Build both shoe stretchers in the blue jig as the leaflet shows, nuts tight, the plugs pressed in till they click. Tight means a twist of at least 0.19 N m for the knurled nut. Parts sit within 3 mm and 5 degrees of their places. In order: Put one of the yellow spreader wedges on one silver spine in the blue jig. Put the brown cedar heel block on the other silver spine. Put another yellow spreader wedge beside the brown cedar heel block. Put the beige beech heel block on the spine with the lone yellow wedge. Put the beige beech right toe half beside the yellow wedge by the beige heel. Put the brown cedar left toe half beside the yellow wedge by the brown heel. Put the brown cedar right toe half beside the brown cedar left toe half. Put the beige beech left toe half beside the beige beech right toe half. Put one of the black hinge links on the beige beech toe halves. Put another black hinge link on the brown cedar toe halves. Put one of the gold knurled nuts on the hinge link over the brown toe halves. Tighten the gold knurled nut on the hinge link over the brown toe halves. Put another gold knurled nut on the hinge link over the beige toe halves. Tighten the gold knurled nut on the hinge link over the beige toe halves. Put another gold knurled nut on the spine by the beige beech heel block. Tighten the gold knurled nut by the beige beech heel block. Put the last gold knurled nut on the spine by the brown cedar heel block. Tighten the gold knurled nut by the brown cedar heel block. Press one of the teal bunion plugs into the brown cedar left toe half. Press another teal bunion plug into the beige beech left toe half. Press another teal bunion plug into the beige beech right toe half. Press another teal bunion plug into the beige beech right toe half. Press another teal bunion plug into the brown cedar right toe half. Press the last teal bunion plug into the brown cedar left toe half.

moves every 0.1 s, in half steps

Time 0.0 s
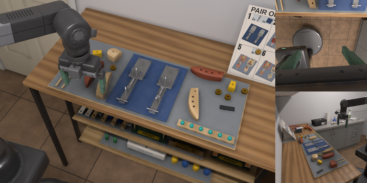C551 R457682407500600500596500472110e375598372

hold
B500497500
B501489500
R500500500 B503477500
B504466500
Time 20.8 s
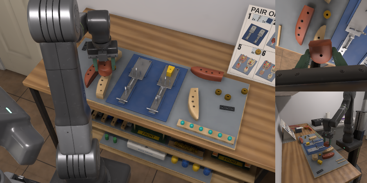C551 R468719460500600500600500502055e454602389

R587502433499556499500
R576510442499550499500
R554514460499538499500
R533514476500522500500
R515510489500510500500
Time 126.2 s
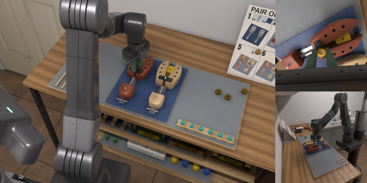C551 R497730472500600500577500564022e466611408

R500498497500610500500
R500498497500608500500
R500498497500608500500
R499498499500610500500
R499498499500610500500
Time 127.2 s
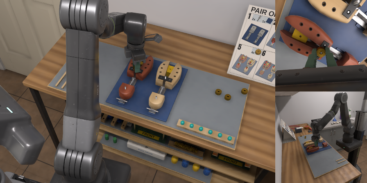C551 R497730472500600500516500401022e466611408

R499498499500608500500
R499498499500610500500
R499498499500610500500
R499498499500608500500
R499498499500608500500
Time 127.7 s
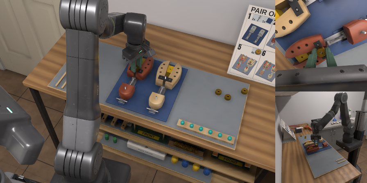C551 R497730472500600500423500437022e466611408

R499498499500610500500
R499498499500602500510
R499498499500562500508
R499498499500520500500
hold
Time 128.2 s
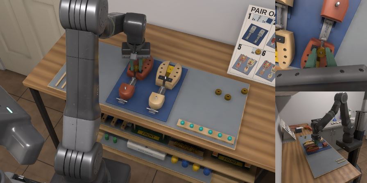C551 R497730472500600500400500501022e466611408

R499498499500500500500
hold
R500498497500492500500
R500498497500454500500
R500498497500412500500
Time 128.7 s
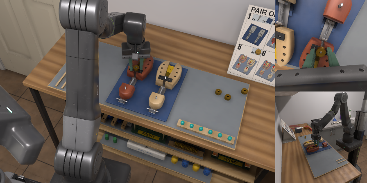C551 R497730472500600500401500486030e466611408

R500500497500394500500
R500500497500392500500
R500498497500392500500
R499498499500392500500
R499498499500390500500
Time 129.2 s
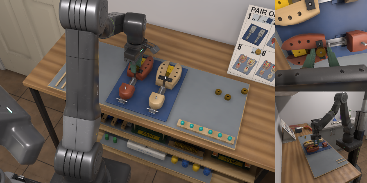C551 R497730472500600500461500408030e466611408

R500498497500390500500
R500498497500392500500
R500500497500392500500
R500500500500390500500
R500498500500390500500
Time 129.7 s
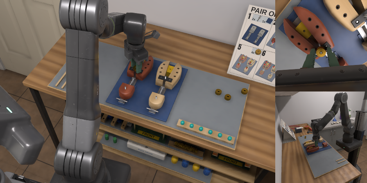C551 R497730472500600500561500421030e466611409

R500498497500392500500
R500498497500392500500
R500498497500392500500
R499498499500392500500
R499500499500390500500
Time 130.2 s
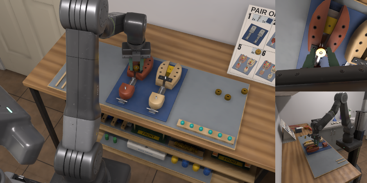C551 R497730472500600500599500512030e466611408

R499500499500390500500
R500498497500392500500
R500498497500392500500
R500498497501390499500
R499498499501390499500
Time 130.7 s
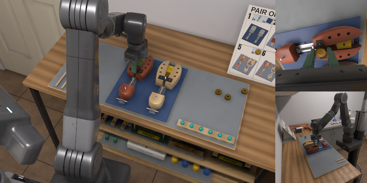C551 R497730472500600500538500592030e466611409

R499498499500392500500
R500500497500392500500
R500500497500392500500
R500498497500392500500
R499498499500390500500
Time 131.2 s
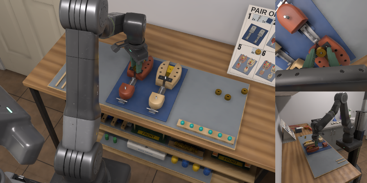C551 R497730472500600500440500580030e466611409

R499498499500398500500
R500498497500438500500
R501498499500480500500
hold
R500500497500500500470
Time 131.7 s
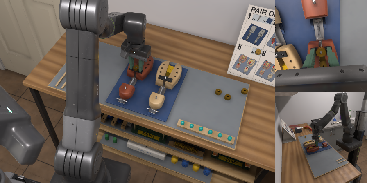C551 R497730472500600500409500542030e466611409

hold
R499498499
hold
hold
hold
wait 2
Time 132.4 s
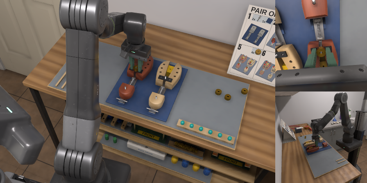C551 R497730472500600500409500542024e466611409

R500498497501546501500
R500498497501594501500
R500498497500608500500
R499498499500608500500
R499498499500608500500
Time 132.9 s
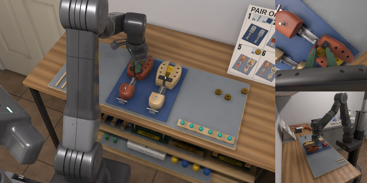C551 R497730472500600500474500596024e466611409

R499498499500608500500
R499498499500610500500
R499498499500610500500
R499498499500608500500
R499498499500608500500
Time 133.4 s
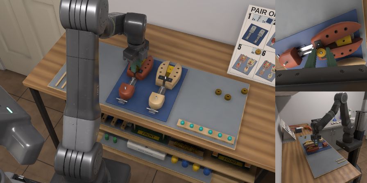C551 R497730472500600500570500571024e466611409

R499498499500610500500
R499498499500610500500
R499498499500608500500
R499498499500608500500
R499498499500610500500
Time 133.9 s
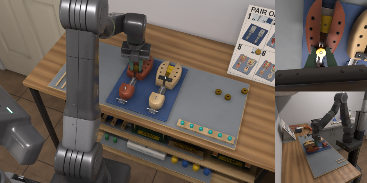C551 R497730472500600500597500475024e466611408

R500498500500610500500
R500498500500608500500
R500498497500608500500
R500498497500610500500
R500498497500610500500
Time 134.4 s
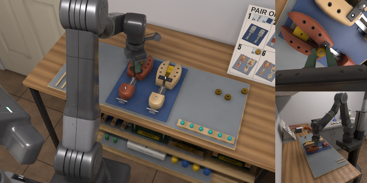C551 R497730472500600500526500404024e466611409

R500498497500608500500
R500498497500608500500
R500498497500610500500
R500498497500610500500
R500498497500608500500
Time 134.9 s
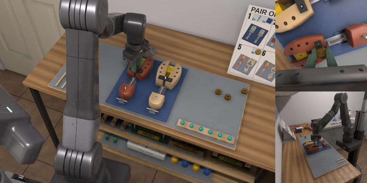C551 R497730472500600500430500429024e466611409

R500498497500608500500
R500498497500610500500
R500498497500602500510
R500498497500562500507
R500498497500520500500
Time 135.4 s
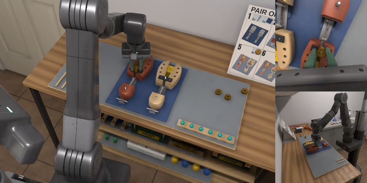C551 R497730472500600500400500501024e466611409

hold
R500498497500500500500
hold
R499498499500492500500
R499498499500454500500
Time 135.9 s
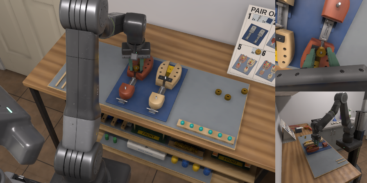C551 R497730472500600500400500494031e466611409

R499498499500412500500
R500498497500394500500
R500498497500392500500
R500498497500392500500
R499500499500390500500
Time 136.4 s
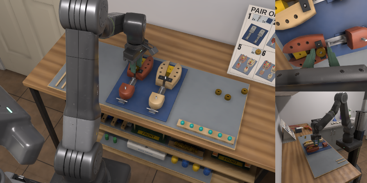C551 R497730472500600500452500412031e466611408

R499500499500390500500
R500498497500392500500
R500498497500392500500
R500498497500392500500
R500500500500390500500
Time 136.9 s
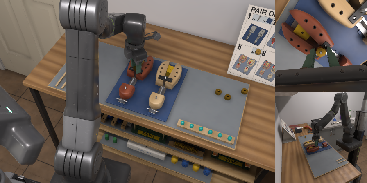C551 R497730472500600500552500415031e466611408

R500498500500390500500
R500498497500392500500
R500498497500392500500
R499500499500392500500
R499500499500398500500
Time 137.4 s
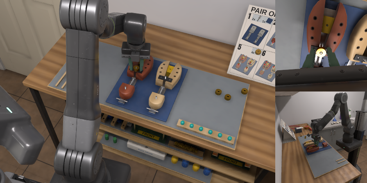C551 R497730472500600500600500501031e466611409

R500498497500436500500
hold
hold
R499498499500500500469
hold
hold
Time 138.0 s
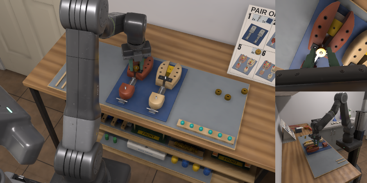C551 R497730472500600500598500520024e466611409

hold
R500500497500508500500
R500500497500546500500
R500500497500588500500
R500498497500606500500
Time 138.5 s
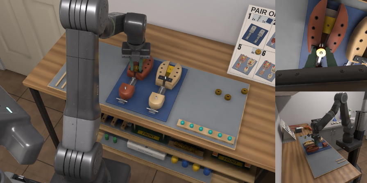C551 R497730472500600500599500485023e466611409

R500498497500608500500
R500498497500610500500
R500498497500610500500
R499498499500608500500
R499498499500608500500
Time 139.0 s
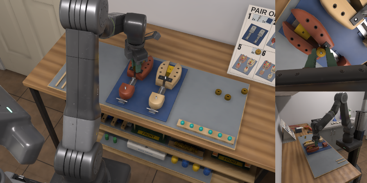C551 R497730472500600500537500407023e466611408

R499498499500610500500
R500498497500610500500
R500498497500610500500
R499498499500604500500
R499500499500566500500
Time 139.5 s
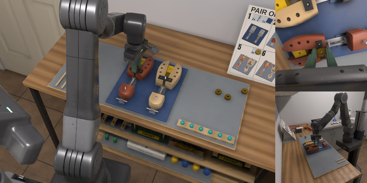C551 R497730472500600500440500420023e466611409

hold
hold
hold
R500500497500502500510
hold
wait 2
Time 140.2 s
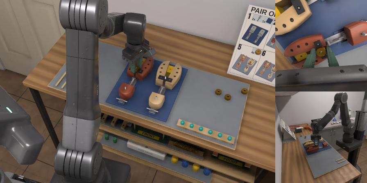C551 R497730472500600500433500426032e466611409

hold
hold
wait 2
R500480497
R507462495500494500511
R542462489500468500500
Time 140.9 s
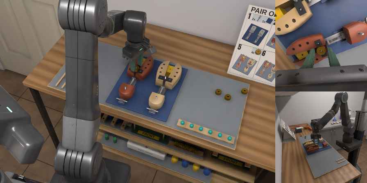C551 R497726472500600500434500425032e465610406

R581472484500440500500
R605486481500424500500
R611494478500416500500
R612500480500412500500
R611502478500412500500
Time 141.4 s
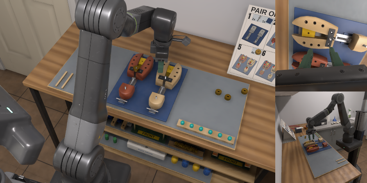C551 R525723467500600500499500400043e478612406

R612504477500414500500
R612506477500414497500
R611508478500414497500
R609508480500414500500
R611510478500414500500
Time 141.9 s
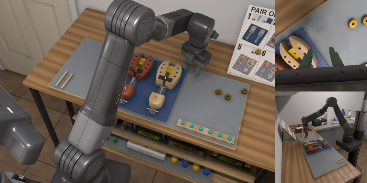C551 R556725461499600500573501431043e495620409

R611512478500414497500
R609512480500414497500
R609512480501414499500
R609516480501414499500
R607516480501416499500
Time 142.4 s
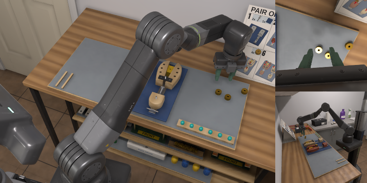C551 R588729455499600500600501507043e515634412

R598518480500420500500
R588518482499430499500
R563514487500450497500
R536508492501468499500
R514502496501484499500
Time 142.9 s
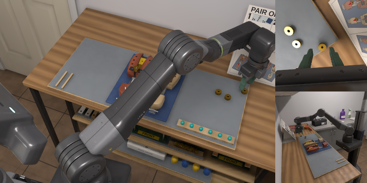C551 R609734452499600500581501559043e529650413

R503500497
hold
hold
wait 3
R496498499
hold
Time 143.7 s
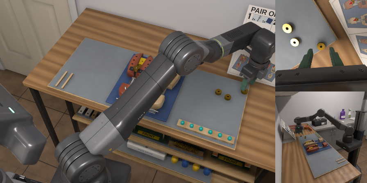C551 R609734451500600500579500561043e529650412

R497496500
hold
hold
R496510499
R496522499
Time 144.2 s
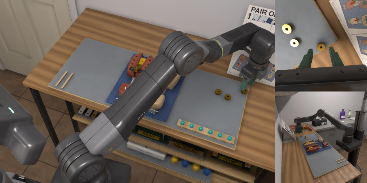C551 R609735451500600500579500561043e529650413

R499532499
R499534499
R497528497
R497516497
R499506499
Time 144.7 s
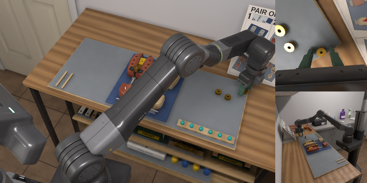C551 R609743451500600500579500561043e530653413

hold
hold
R496498499500500500460
R496498499500500500460
R499498499500500500460
R499498499
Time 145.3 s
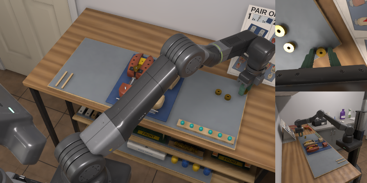C551 R609743451500600500579500561025e530653414

R499498499500500500465
hold
hold
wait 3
R496482499
R487464499500494500500
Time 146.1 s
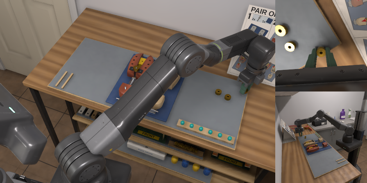C551 R609741452500600500579500561022e530653414

R459450501500476500500
R428444505500458500500
R407446508500444500500
R398454508500438500500
R394460510500436500500
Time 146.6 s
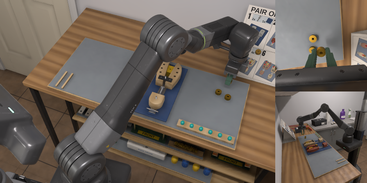C551 R587728454500600500542500591022e515634411

R393462509500436500500
R391464507500434500500
R391468507499434501500
R390472509499434501500
R392474510501434501500
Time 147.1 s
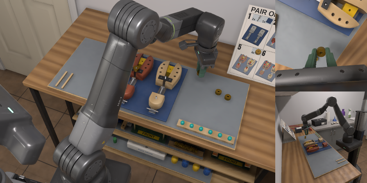C551 R557719457500600500480500598022e495618406

R390478509501432501500
R390484509500434500500
R397490507499438501500
R411496506499446501500
R437504505500460500500
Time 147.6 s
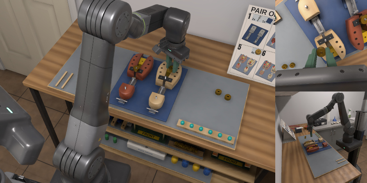C551 R530717459500600499429501571022e479610401

R460506502501476501500
R480504501501490501500
hold
R499498499500500500500
R500498497
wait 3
R500498497
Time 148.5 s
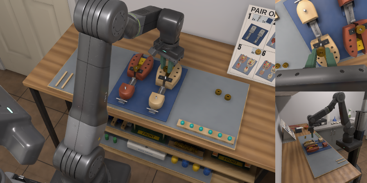C551 R527718460500600500424500565022e477609400

hold
hold
hold
R499512499
R499524499
R499528499
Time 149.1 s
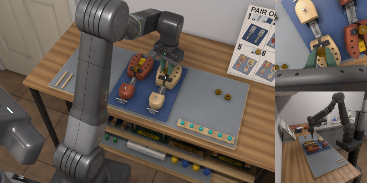C551 R527722460500600500424500565022e477610401

R499526499
R499522499
R499518499
R497512497
R497508497
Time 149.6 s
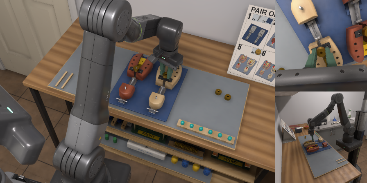C551 R527727460500600500424500565022e479611404

R500508497
R500508497
R499508499
R499506499
hold
hold
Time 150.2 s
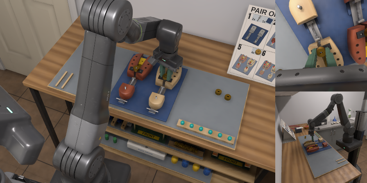C551 R527729459500600500424500565022e479612405

R499502499500546500500
R499502499500592500500
R499502499500608500500
R499502499500610500500
R500502497500610500500
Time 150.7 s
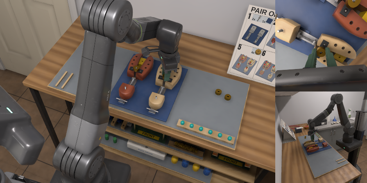C551 R527729460500600500490500599022e479612405

R500502497500610500500
R500502497500610500500
R500502497500610500500
R500502497500610500500
R500500497500610500500
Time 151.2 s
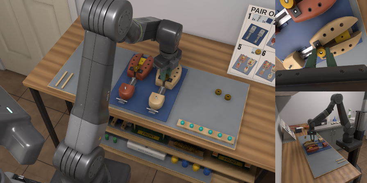C551 R527729460500600500581500559022e480612405

R500500497500610500500
R500500497500610500500
R500500497500610500500
R500500497500610500500
R500500497500608500500
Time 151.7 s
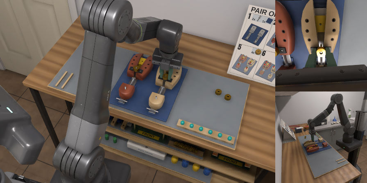C551 R527729460500600500591500459022e480612405

R499500499500608500500
R499500499500608500500
R499500499500608500500
R499500499500610500500
R499500499500610500500
